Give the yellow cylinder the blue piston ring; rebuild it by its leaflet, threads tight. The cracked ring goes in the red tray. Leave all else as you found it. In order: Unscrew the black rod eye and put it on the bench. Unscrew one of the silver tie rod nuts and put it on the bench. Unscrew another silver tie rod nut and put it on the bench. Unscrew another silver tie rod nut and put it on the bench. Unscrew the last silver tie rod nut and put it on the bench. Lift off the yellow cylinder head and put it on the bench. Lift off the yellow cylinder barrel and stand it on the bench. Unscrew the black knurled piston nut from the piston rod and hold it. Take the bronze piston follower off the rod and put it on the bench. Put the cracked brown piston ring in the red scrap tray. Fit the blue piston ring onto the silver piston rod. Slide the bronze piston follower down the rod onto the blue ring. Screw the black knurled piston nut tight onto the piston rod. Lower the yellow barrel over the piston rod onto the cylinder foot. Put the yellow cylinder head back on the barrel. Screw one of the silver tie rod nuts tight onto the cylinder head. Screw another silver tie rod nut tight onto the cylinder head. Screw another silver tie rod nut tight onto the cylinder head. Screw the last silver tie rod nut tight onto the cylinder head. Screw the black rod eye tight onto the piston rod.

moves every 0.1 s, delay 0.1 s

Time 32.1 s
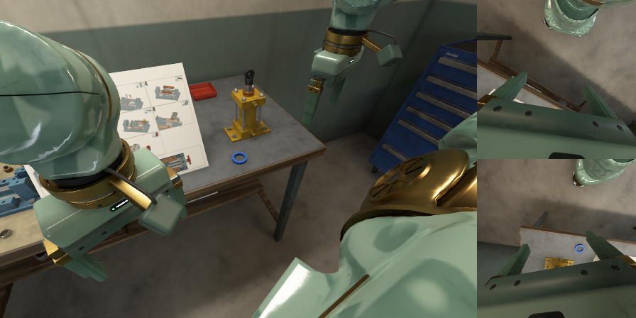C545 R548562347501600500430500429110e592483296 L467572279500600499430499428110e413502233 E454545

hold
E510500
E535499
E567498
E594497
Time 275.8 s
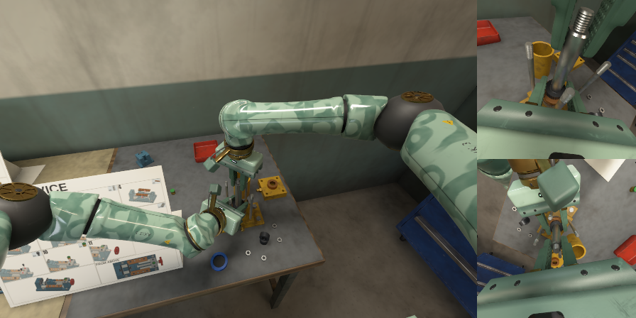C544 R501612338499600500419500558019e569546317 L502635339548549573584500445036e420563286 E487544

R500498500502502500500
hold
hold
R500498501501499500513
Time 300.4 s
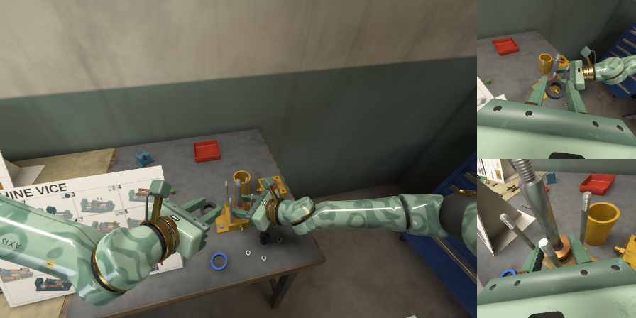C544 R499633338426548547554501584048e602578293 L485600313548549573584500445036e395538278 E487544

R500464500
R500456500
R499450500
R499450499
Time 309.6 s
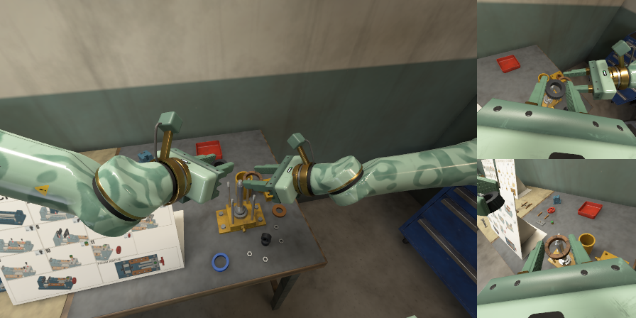C544 R508595333426548547554501584047e615545294 L492576324547549573584500446036e402515278 E487544

B518497535
L499500501 B521497541
B523496545
B525496549
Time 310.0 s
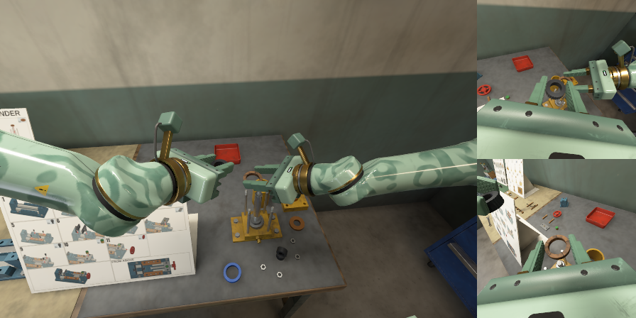C544 R508596332426548547554501584047e616545291 L492576324547549573584500446036e403515278 E487544

B527496551
B526496549
B524496547
B521497542
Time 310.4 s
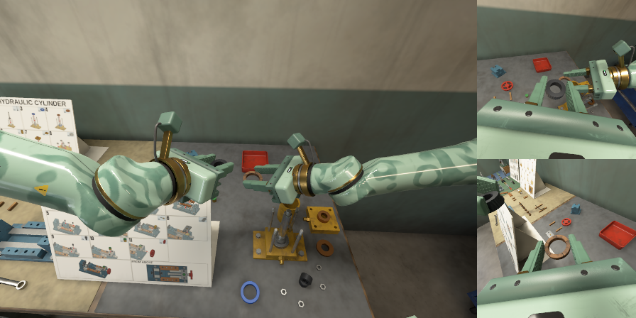C544 R508596332426548547554501584047e616544291 L492576324548549573584500446036e403515278 E487544

B519497537
B515497529
B511498520
B506499511
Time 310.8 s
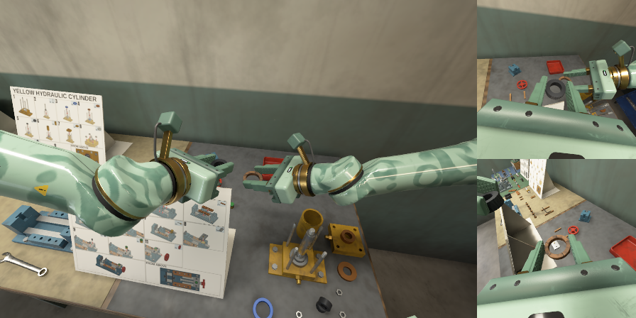C544 R508596332426548547554501584047e615544294 L492576324548549573584500446036e402515277 E487544

hold
hold
hold
hold
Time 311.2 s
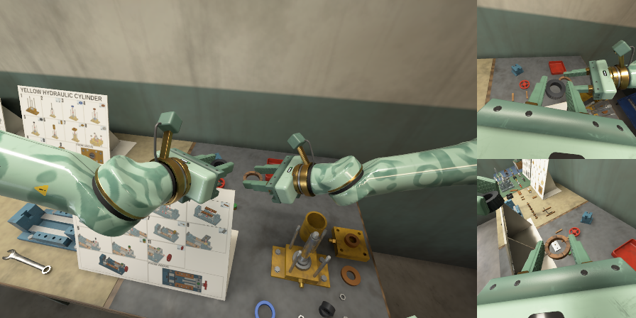C544 R508596333426548547554501584047e615545295 L492576324547549573584500446036e401515278 E487544

hold
hold
hold
R504497507499501499500
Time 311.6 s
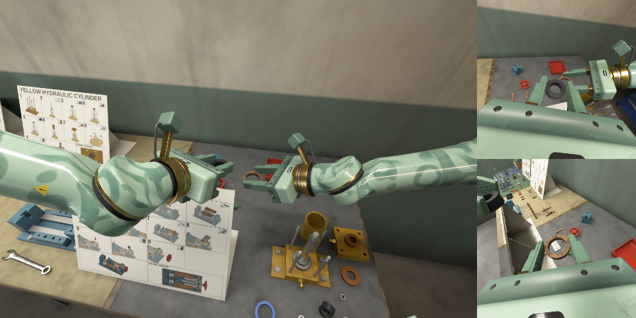C544 R508596332426548547554501584047e615545294 L492576324548549573584500446036e402515278 E487544

R509496516498503498500
R515502526498505497500
R519509535497506497500
R522516540496507497500
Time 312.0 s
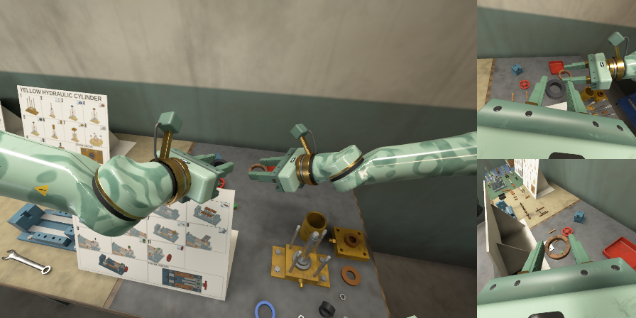C544 R513596341430551549558502581047e615541294 L492576324547549573584500446036e402515278 E487544

R523520542497508496500
R524522542497509496500
R523523540497509496500
R522525539497508496500
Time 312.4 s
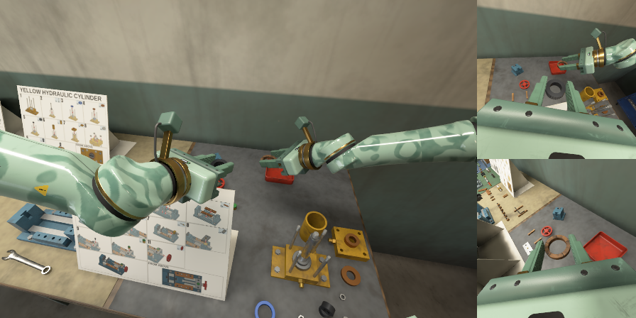C544 R523606360438558554568504573047e612539298 L492576324547549573584500446036e402515278 E487544

R522527538497508496500
R522529537497509496500
R521531536497509496500
R519534534497509496500
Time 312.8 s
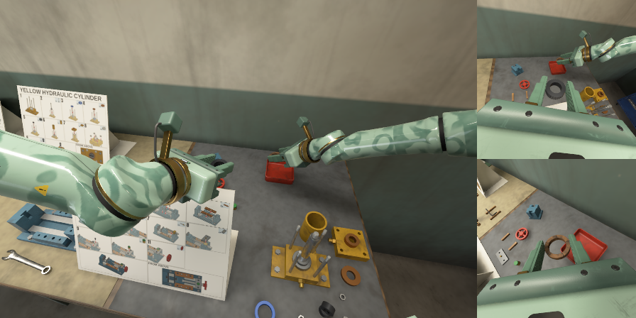C544 R533618377449564558576503564047e604541304 L492576324547549573584500446036e402515278 E487544

R518536531497509496500
R514534523498508497500
R510532515499506497500
R505525507499504498500
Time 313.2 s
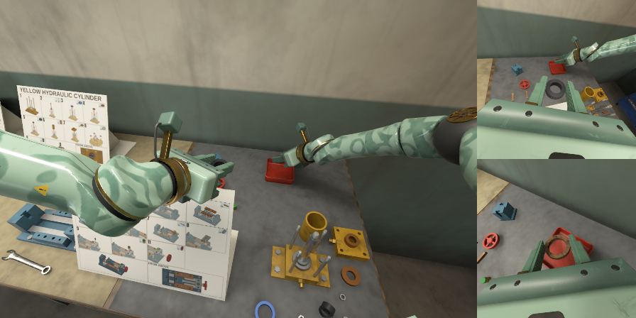C544 R541635391460569560584502554047e590551311 L492576324547549573584500446036e402515278 E487544

R502517501499503499500
R500509499
R500503499
hold
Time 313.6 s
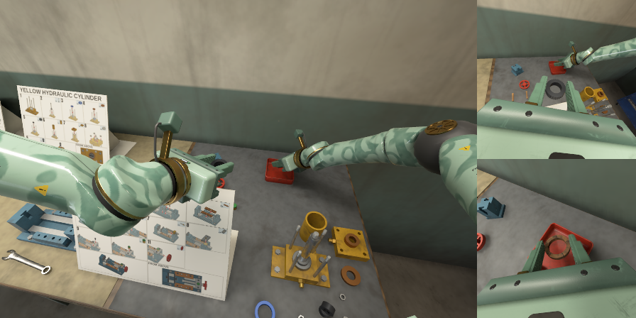C544 R541640391462570561585501552047e588554311 L492576324548549573584500446036e401515278 E487544

hold
hold
R499509500
R498519502
R497520501501500500500
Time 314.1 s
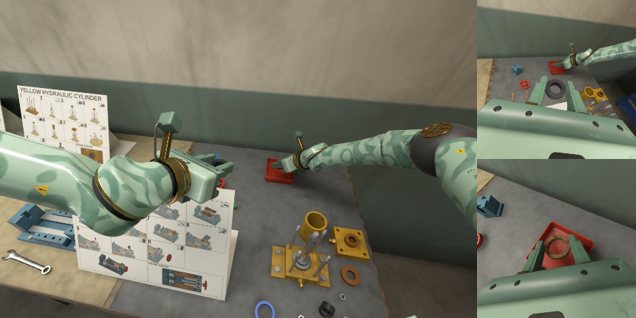C544 R541643392462570561585501552047e587556311 L492576324547549573584500446036e401515278 E487544

R499515500
R500512499
R500508499
R500505499
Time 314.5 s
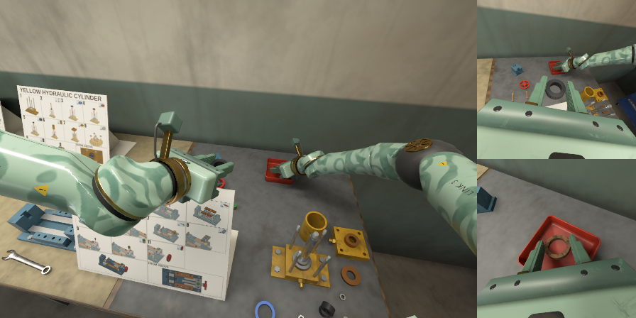C544 R540649392462569562585501552047e584563310 L492576324547549573584500446036e401515278 E487544

hold
hold
hold
hold
R500503500499500499510
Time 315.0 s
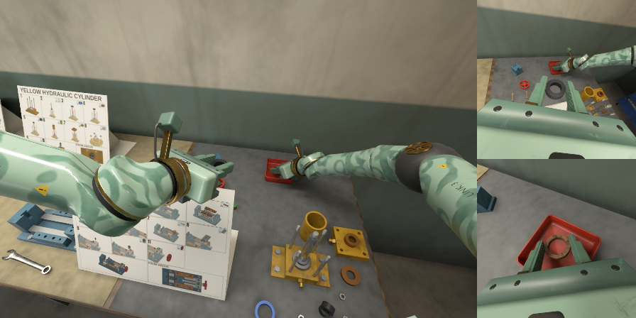C544 R541650393462568562585501552047e585565310 L492576324548549573584500446036e402515278 E487544

hold
hold
R500499499
R502495495
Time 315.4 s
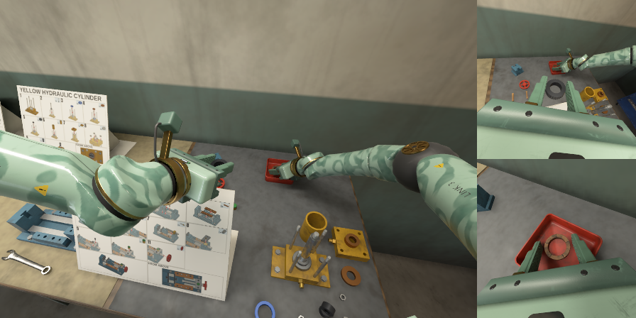C544 R541651392462569561585501552057e584565310 L492576324547549573584500446036e402515277 E487544

R506489490
R508484489
R506481491
R503482495501500501500
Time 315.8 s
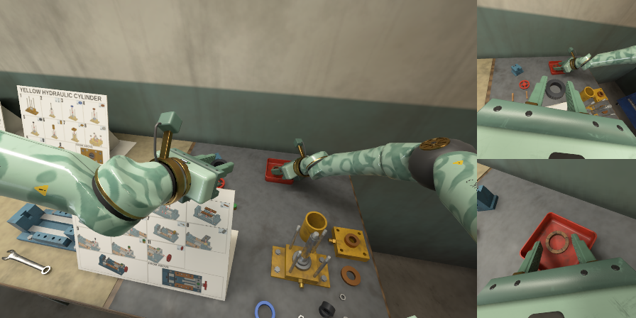C544 R543646389462569561585500552057e592559308 L492576324548549573584500446036e401515278 E487544

R500486499
R499492501
R499496501
hold
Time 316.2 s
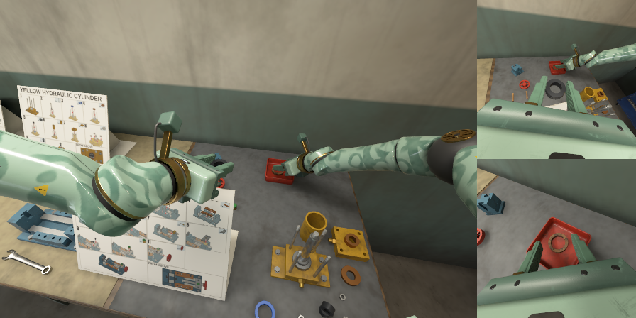C544 R543641388462568562586501552057e594557308 L492576324547549573584500446036e401515278 E487544

hold
hold
B500500499
B496501492
B488503477
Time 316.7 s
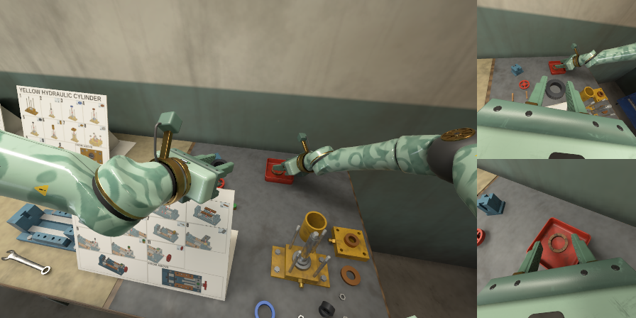C544 R543641388462569562585501552057e594556307 L492576324548549573584499446036e402515277 E487544

B481504462
R501497497 B475506450
B470508440
B467509435
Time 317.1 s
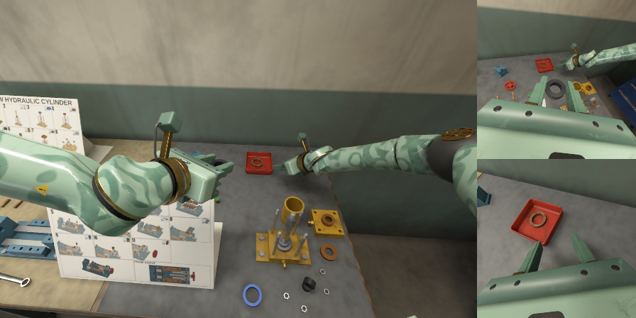C544 R543641388462569562585501552057e591556312 L492576324547549573584500446036e400515277 E487544

B467509434
B468508436
B472507444
B477506455
